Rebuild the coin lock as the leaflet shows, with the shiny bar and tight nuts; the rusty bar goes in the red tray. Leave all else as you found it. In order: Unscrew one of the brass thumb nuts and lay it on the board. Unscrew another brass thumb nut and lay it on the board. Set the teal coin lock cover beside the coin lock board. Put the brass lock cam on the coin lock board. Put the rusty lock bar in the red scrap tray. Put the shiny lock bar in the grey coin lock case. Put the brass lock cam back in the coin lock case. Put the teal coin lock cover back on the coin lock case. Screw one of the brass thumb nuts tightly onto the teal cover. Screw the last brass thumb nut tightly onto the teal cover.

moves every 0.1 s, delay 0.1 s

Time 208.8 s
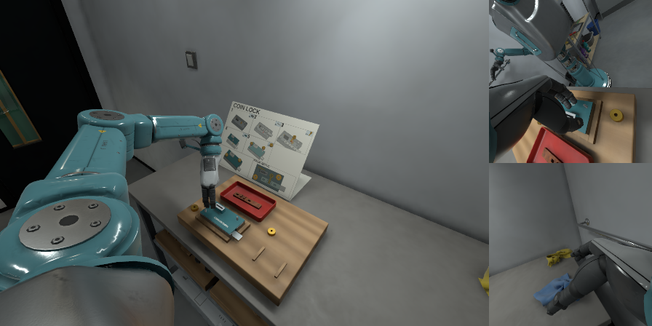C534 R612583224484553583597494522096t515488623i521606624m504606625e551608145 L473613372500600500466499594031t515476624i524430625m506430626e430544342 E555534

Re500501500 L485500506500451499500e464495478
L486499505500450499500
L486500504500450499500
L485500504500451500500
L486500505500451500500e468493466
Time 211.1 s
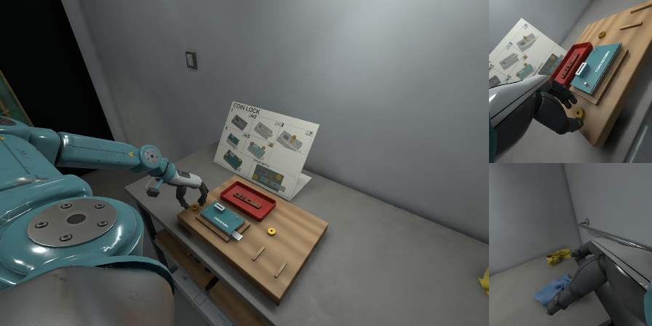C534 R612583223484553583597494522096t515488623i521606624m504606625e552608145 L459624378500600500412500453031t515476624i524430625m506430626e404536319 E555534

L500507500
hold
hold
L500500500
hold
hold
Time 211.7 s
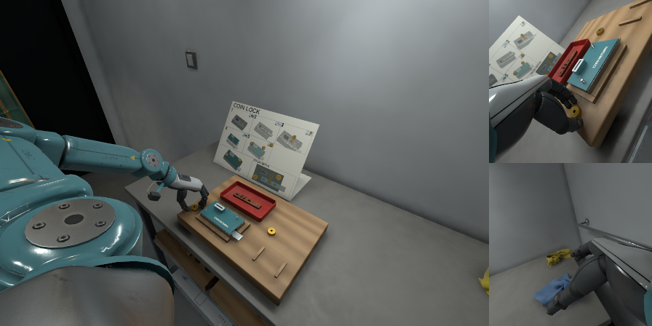C534 R612583224485553583597493522096t515488623i521606624m504606625e552608145 L459626377500600500412500453031t515476624i524430625m506430626e404537320 E555534

Lt500495500i500506500m500505500
Lt500490500
Li499506500m500506500
Lt500496500i499506500m500506500
Lt500501500i500502500m500501500
Lt501494498i499504498m500503498
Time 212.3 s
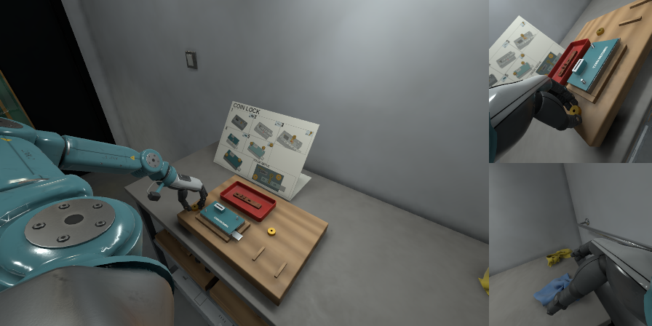C534 R612583224484553583597494522096t515488623i521606624m504606625e552608145 L459626378500600500412500453019t515471625i524437626m507436626e404537320 E555534

Lt502485496i499506498m500505497
Lt502481493i499508497m499508496
Lt502482494
Li498510497m499508497
hold
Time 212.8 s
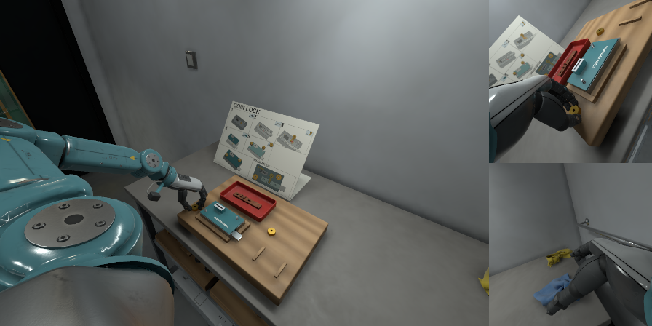C534 R612583224484553583597494522096t515488623i521606624m504606625e552608145 L459626377500600500412500453016t515468624i524437625m506437625e404537320 E555534

hold
L500488500
L500476500500501500500
L501468499500503500500
L504467498500507500500
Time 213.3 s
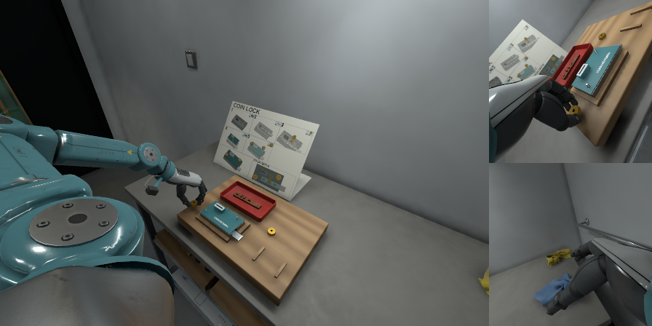C534 R612583224485553583597493522096t515488623i521606624m504606625e552608145 L459618377500600500411500455016t515468624i524437625m505437625e403534317 E555534

L507478496500516500500
L511490494500525500500
L514498494500530500500e508517514
L515500493499531500500t500484495e511515517
L514500493499530500500e514511519
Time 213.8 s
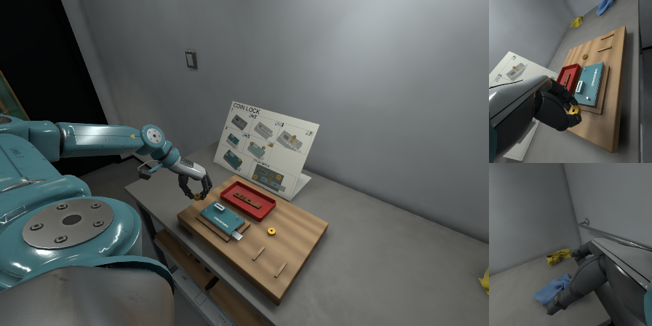C534 R612583223484553583597494522096t515488623i521606624m504606625e552608145 L465612374500600500400500497016t515468624i524437625m505437625e405538321 E555534

L514500493500530500500e516507520
L513500493500529500500e517507520
L512500494500526500500
L509503495500519500500
L506505497500512500500
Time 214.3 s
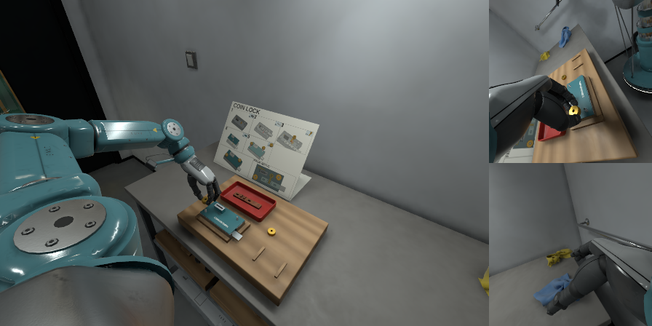C534 R612583224485553583597493522096t515488623i521606624m504606625e551608145 L471612371501600500410500543016t514468624i524437625m505436625e413541330 E555534

L502504499
hold
L500500500500500501500
hold
hold
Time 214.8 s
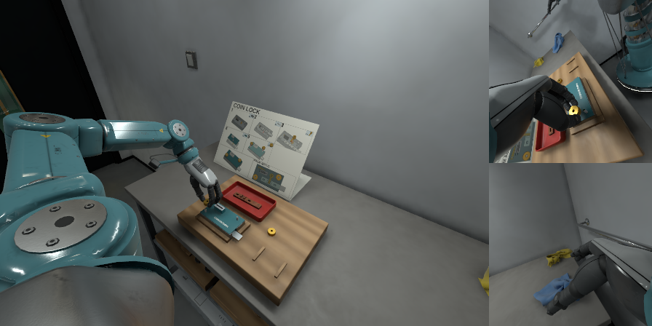C534 R612583224485553583597494522096t515488623i521606624m504606625e551608145 L472613371500600500412500547016t514468624i524437625m505436625e415541331 E555534

hold
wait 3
L497502496
L495504492
L495504492
L497504495
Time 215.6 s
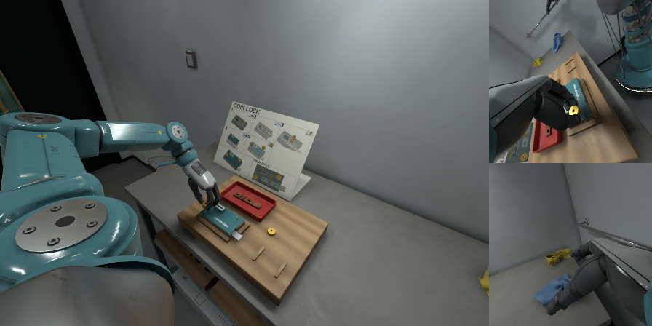C534 R612583224485553583597493522096t515488623i521606624m504606625e551608145 L470614369500600500412500547016t514468624i524437625m505436625e413541330 E555534

L499504498
L499504499
L500504500
L500503500t503483495
hold
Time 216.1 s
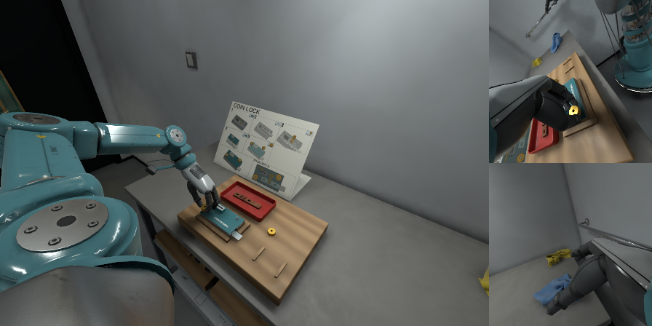C534 R612583224485553583597494522096t515488623i521606624m504606625e551608145 L470616368500600500412500547016t514468624i524437625m505437625e413541330 E555534

hold
hold
L501503500t501491498i499505499m500504499
L501506501500502500500t499500500i500501500m500501500
L501505501500511500500t500500499i500501500m500500499
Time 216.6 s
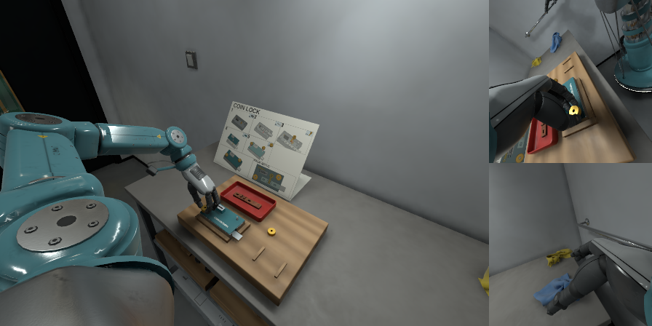C534 R612583224485553583597493522096t515488623i521606624m504606625e551608145 L470618368500600500412500548018t514469624i524436626m505436625e414541331 E555534

L501501501500521500500t500499500i500501500m500501500
L501501501500533500500
L501501501500542500500
L500501500500545500500
L500500500500546500500t499497499i500502499m500500499
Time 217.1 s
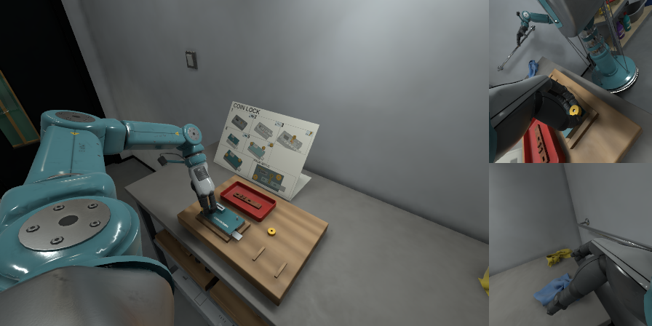C534 R612583224485553583597494522096t515488623i521606624m504606625e551608145 L471618368501600500455500589020t515470625i524435626m505436626e425544340 E555534

L500500500500546501500
L501501500500546501500t500496498
L501500500500546501500t500496499i499503499m500501500
L501500500500546500500t500496499
L501500500500546500500t501494499i499504499m501502500
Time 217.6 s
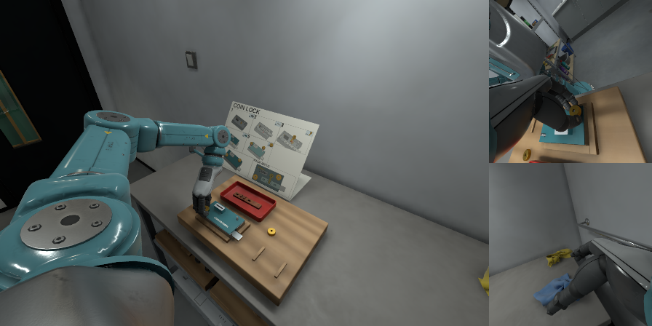C534 R612583224485553583597494522096t515488623i521606624m504606625e551608145 L471618368500600500537500593019t514470624i524436626m505436625e437546345 E555534

L501500500500543500500t502487497i499507498m501505498e507498503
L501500500500527500500t502481494i499511497m500508497
Lt502484495i499510497m500507497
Lt501488496i499508498m500505498
Lt501491497i499506498m500504498
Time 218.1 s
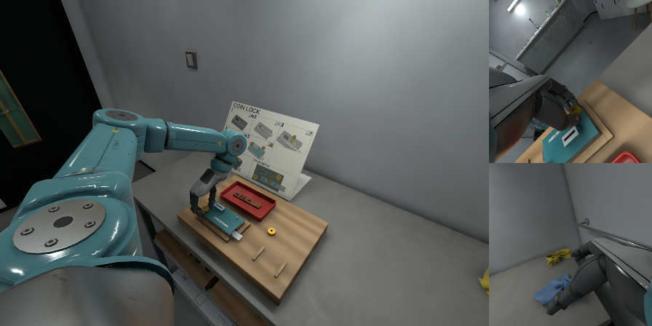C534 R612583224485553583597494522096t515488623i521606624m504606625e552608145 L471618368500600499571500570017t515468624i525436626m506436625e439546346 E555534

Lt500493498i499505499m500503499
Lt500496499i499503499m500502499
L500500500501499500500t500499500i500501500m500501500
L500499500501493500500t500501500i500499500m500499500
L500499500500484500500t500501500i500498500m500498500
L499499500500471500500t500502500i500498500m500498500
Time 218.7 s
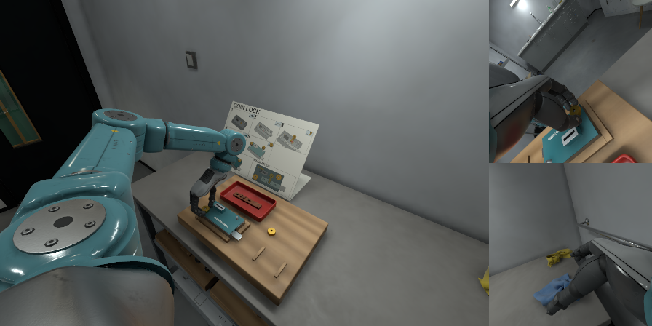C534 R612583224485553583597493522096t515488623i521606624m504606625e552608145 L471618368500600500563500578021t515471624i525435626m506435625e438546346 E555534

L499499500500456500500i500498500m500498500
L499499500500446500500i500498500m500499500
L499500501500443500500t500502500
L499500500500443500500
L499500500500443499500i499500500
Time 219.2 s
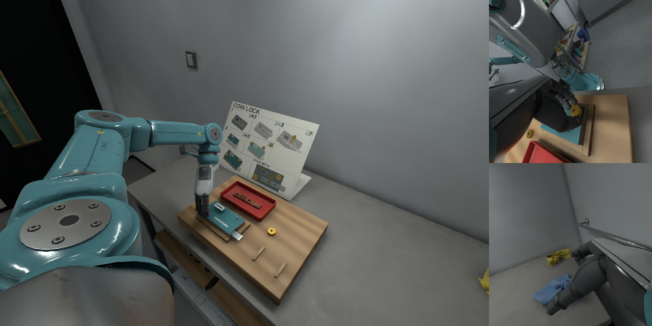C534 R612583223484553583597494522096t515488623i521606624m504606625e551608145 L471618368499600500475499597025t514473624i525432626m506433625e429544342 E555534

Re500500499 L499500499500442499500e462493475
L499500499500442499500
L500500499500455499500i500501500
L499500499500477499500
hold
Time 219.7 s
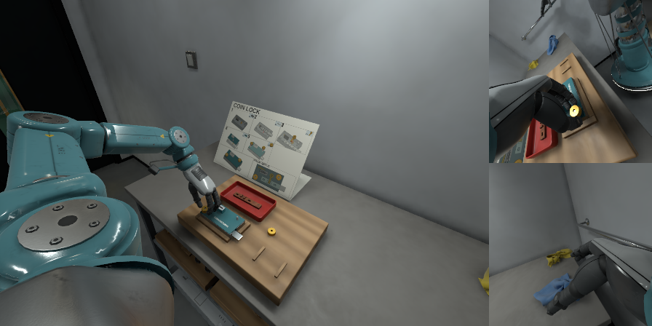C534 R612583224485553584597493522096t515488623i521606624m504606625e552608145 L471618368500600500412500547025t514473624i524433626m506433625e414541331 E555534

hold
L500500500
Lt501498500i500504500m500502500
L500500500500501500500t501497500i500503500m500501500
Lt501491498i499505499m500504499
L500500500500501500500t500499500i500502499m501500500
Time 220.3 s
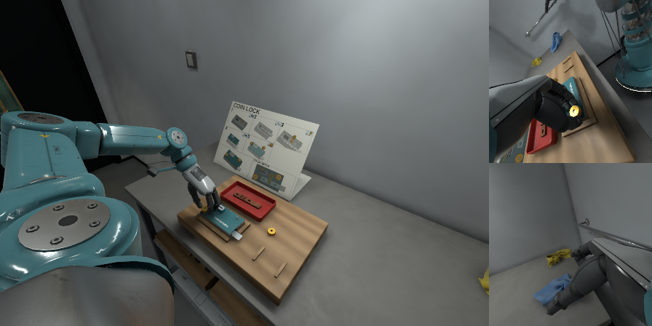C534 R612583223485553583597494522096t515488623i521606624m504606625e552608144 L470618368500600500412500548022t515471624i524435626m506434625e414541331 E555534

L500500500500503500500t500495499i500505499m500502499
L500500500500511500500t501490497i499507498m500505498
L500500501500522500500t501486496i499508498m499506498
L501501501500537500500m500506498
L501500500500550500500t501487496i499509497m500506498
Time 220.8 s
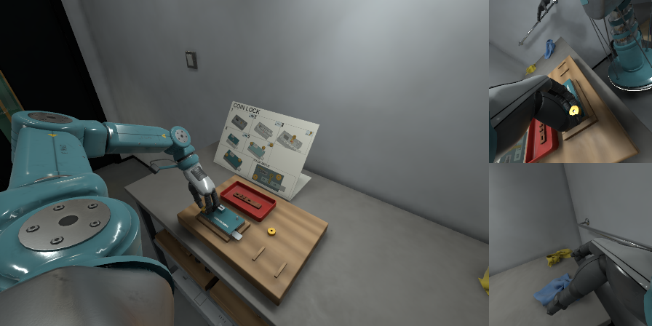C534 R612583224485553583597493522096t515488623i521606624m504606625e552608145 L470618368500600500425500566017t516469624i524437625m506436624e420542336 E555534

L501500500500556500500t501485495i498510497m500507498
L501500500500558501500t501482494i498510497m500508497
L501500500500558501500i498510497
L501500500500558501500t501483494m500507497
L501500500500558500500t501485495i498509497e518499508
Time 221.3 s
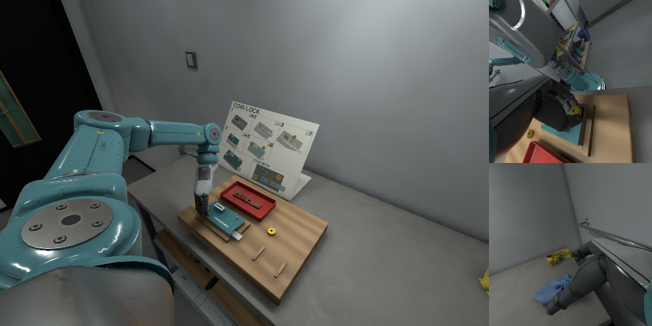C534 R612583223485553583597494522096t515488623i521606624m504606625e552608144 L471618368500600500516500599016t516469624i524438625m506437624e436546345 E555534

L501500500501554500500t501486496m499506498
L501500500501535500500i499508498m500505498
Lt500487496m500505498
hold
Lt500488497
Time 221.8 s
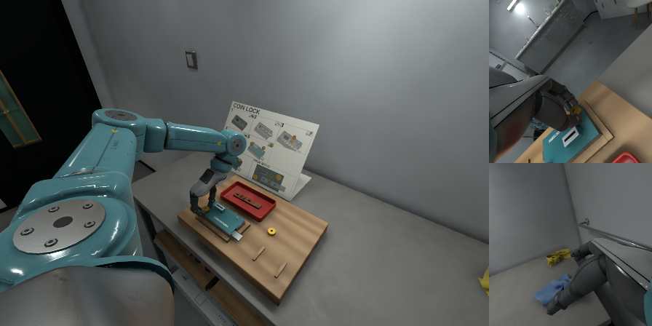C534 R613583224485553583597494522096t515488623i521606624m504606625e551608145 L471618368500600500571500570017t516469624i524437625m506437624e438545346 E555534

Lt500489497i498507498m500504499
Lt500494498i499503499m500502499
L500500500500499500500t500499500i501500500m500501500
L500500500500493500500t500501500i500499500m500499500
L500499500500484500500t500501500i500499500m500498500
L500499500500471500500t500502500i500498500m500498500
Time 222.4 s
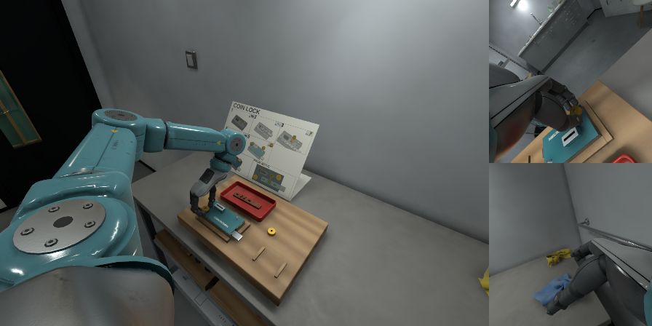C534 R612583224484553583597494522096t515488623i521606624m504606625e551608145 L471618368500600500563500578021t516471624i525436626m506435625e438545346 E555534

L499499500500456500500i500498500m500498500
L499500500500446500500
L499500500500443500500i500498500
L499500501500443500500
L499500500500443499500
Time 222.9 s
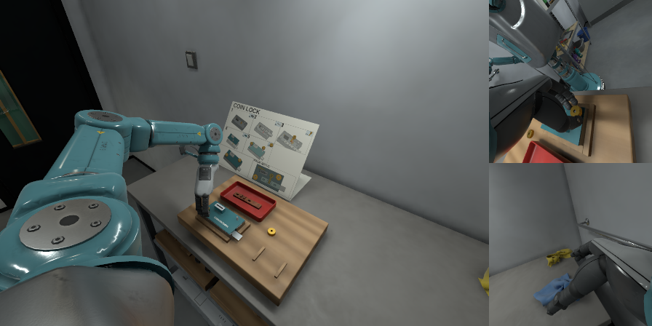C534 R612583224484553583597494522096t515488623i521606624m504606625e551608145 L471618368499600500475499597024t516472624i525433626m506433625e429544342 E555534

L499500499500443499500t500501500i499500500e462493476
L499500499500442499500
L499500499500455499500t499501500e468496475
L499499499500477499500m500499500
hold
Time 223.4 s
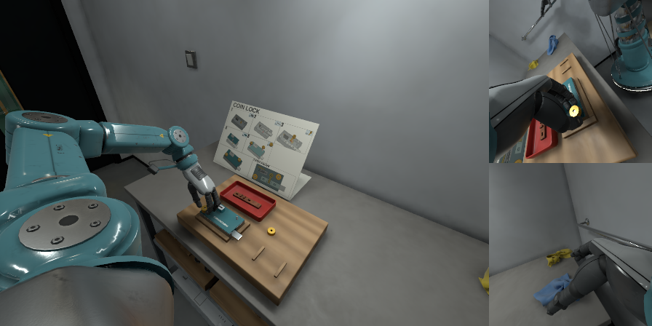C534 R613583224485553584597493522096t515488623i521606624m504606625e552608145 L471618368500600500412500547025t515473624i524433626m506433625e414542331 E555534

hold
hold
Lt500498500i500504499m500502500
L500500500500501500500i500502499m500501500
Lt501492498i499505499m500503499
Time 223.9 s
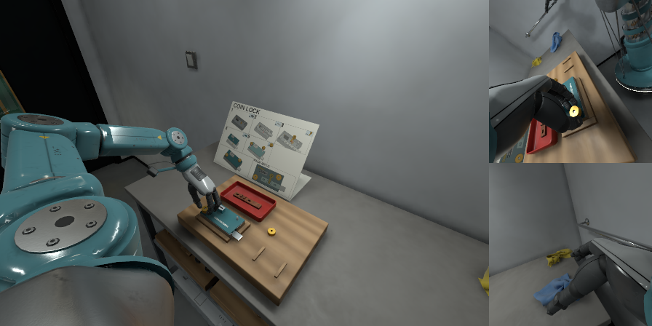C534 R612583224485553583597493522096t515488623i521606624m504606625e552608145 L471618368500600500412500547023t515472624i524435625m506434625e414542330 E555534

L500501500500503500500t500498500i500502500m500503500
L500500500500511500500t500495499
L500500500500522500500t501489497i499505498m500505498
L501501501500537500500t501484495i499508498m500507497
L501501501500550500500t501487496i499506498m500505498
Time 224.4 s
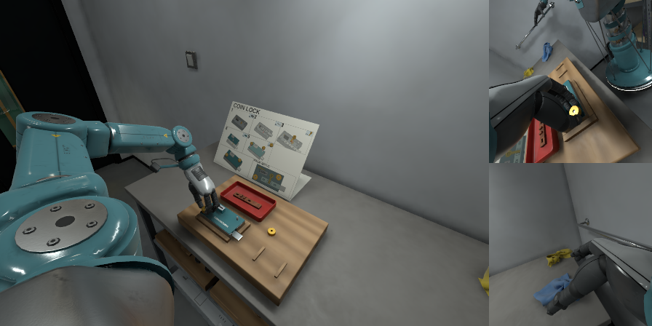C534 R613583224485553583597493522096t515488623i521606624m504606625e552608145 L471618368500600500431500572018t516469624i524437625m506436624e420543336 E555534

L501500500500556501500t500485496i499506498m499505498
L501500500500558501500t500484495i499508498m499506498
L501500500500558500500t500483494m500507497
L501500499500558500500t500482494i499510497m500508497
L501500499500558501500
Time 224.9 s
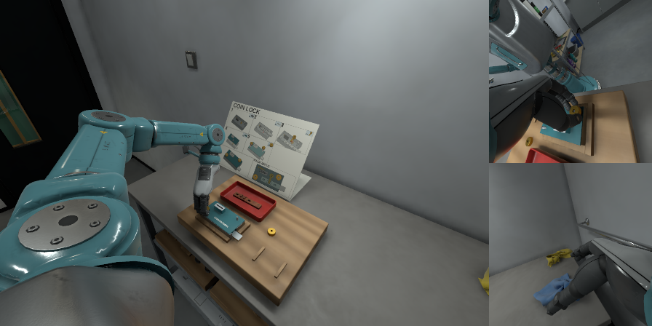C534 R612583224485553583597494522096t515488623i521606624m504606625e551608144 L471618368501600500526500596017t517468623i524437625m506436624e435546345 E555534

L501500499501554501500
L501500500501535500500
L501500500500514500500
Lt499485495i498508498m500507498
Lt498488497i498506499m500505499
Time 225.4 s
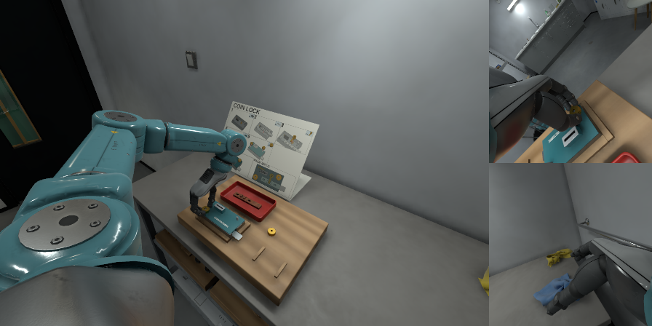C534 R612583224485553583597493522096t515488623i521606624m504606625e552608144 L471618368500600500571500570016t516468624i524437625m506436624e438546346 E555534

Li498506498
Lt499494499i499504499m500503499
L500500500500499500500t501500500i501501500m500500499
L500500500500493500500t500501500i501500500m500499500
L500499500500484500500t500501500i500499500m500499500
L500499500500471500500t500501499i500498499m500499499
L500500500500456500500m500499499
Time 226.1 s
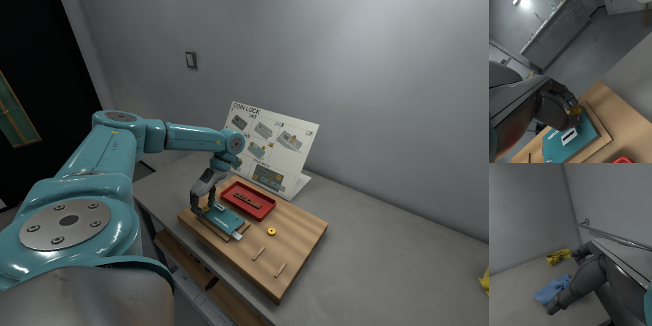C534 R612583224484553583597494522096t515488623i521606624m504606625e551608145 L471618368500600500559500581021t516471624i525435625m506434625e438546346 E555534

L499500500500446500500
L498500500500443500500m500500501
L498500500500443500500m500501500
L499500500500443500500m500501500
Re501500500 L499500500500443500500e462493476
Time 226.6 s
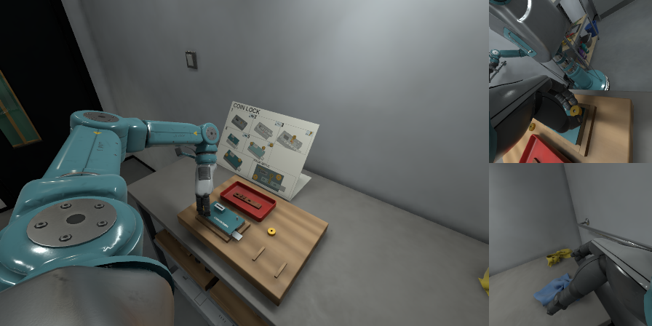C534 R612583224484553583597494522096t515488623i521606624m504606625e551608144 L471618368499600500465500594022t516471623i525434625m506434624e426543340 E555534

L499500499501442499500
L500501499500455498500
L499500499500477499500
hold
hold
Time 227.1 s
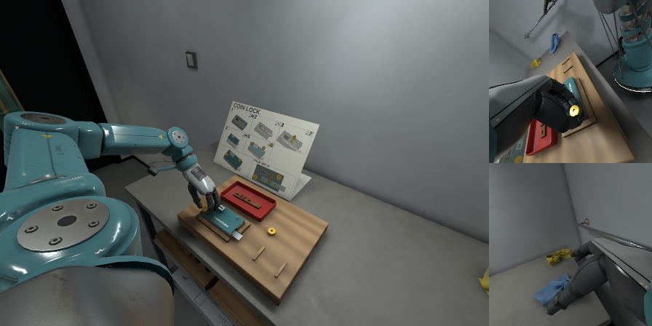C534 R612583223485553583597493522096t515488623i521606624m504606625e552608145 L471618368500600500412500547022t516471623i525434625m506434624e414541331 E555534

hold
hold
hold
Lt499499501i499503501m501502501
L500500500500501500500t499496500i499501500m500502500
Lt500488497i498505499m500506498
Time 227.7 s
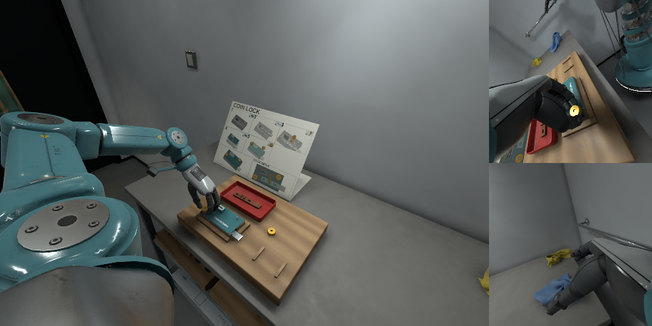C534 R612583224485553583597493522096t515488623i521606624m504606625e552608144 L470618368500600500412500548021t516471624i524435625m506435625e414541331 E555534

L500501500500503500500t501485495i499506498m500507497
L500500500500511500500
L500500500500522500500t500485496i499508498m500508498
L501500500500537500500
L501500500500550501500t500485495i499509498m499509497
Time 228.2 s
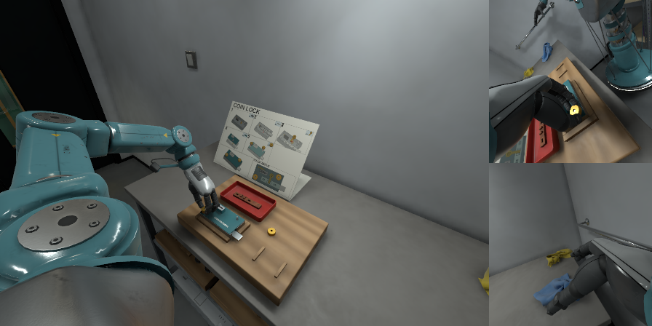C534 R612583224485553583597493522096t515488623i521606624m504606625e552608144 L471618368501600500431500573017t516468624i524436625m507437625e420542336 E555534

L501501500500556501500t501482494
L501501500500557501500
L501500500500558500500t501483495
L501500500500558500500t501485495i498507498m500507497
L501501500500558501500e517500507
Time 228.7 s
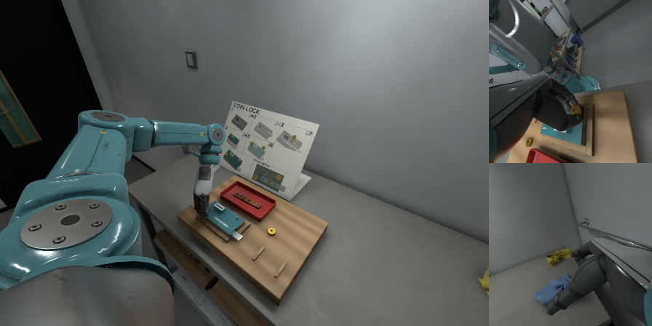C534 R612583223485553583597494522096t515488623i521606624m504606625e552608144 L471618368501600500527500596017t516468624i524436625m506437625e435546345 E555534

L500501500501554501500t500487496i499506498m500506498
L500500500501534501500t500488496i499506498m500505498
L500500500500513500500
Lt500487496m500506498
L500500500500500500500t500485495i499507498m500507497
